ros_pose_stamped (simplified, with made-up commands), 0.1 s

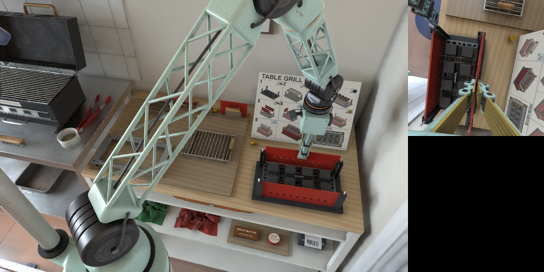R 668 -396 127, -1 1 -100, 98 20 -1, 4. Base. Camera -176 -402 1054, 61 32 -72, 41 -91 -5
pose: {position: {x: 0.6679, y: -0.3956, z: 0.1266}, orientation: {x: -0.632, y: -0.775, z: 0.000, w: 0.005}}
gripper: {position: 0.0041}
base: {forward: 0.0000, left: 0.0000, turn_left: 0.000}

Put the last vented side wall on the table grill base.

pose: {position: {x: 0.6679, y: -0.3956, z: 0.1086}, orientation: {x: -0.632, y: -0.775, z: 0.000, w: 0.002}}
gripper: {position: 0.0000}
base: {forward: 0.0000, left: 0.0002, turn_left: 0.000}
